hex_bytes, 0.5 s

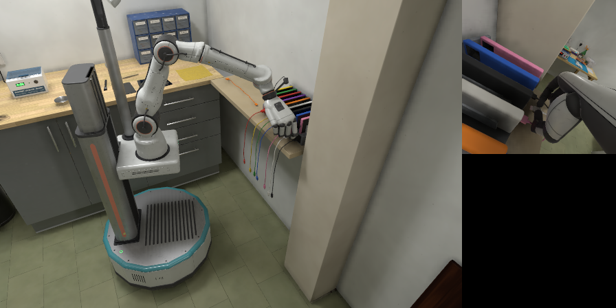R 246 802 1155, 15 99 6, 45 -2 -89, 0, tips 24 51 155, 26 81 158, 9 64 89, -14 61 79, -32 59 72. Base. Camera 1728, -1 61 79, 100 1 0

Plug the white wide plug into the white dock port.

800800800800800800FFF800800800800800800800800800800800800800800800800800800
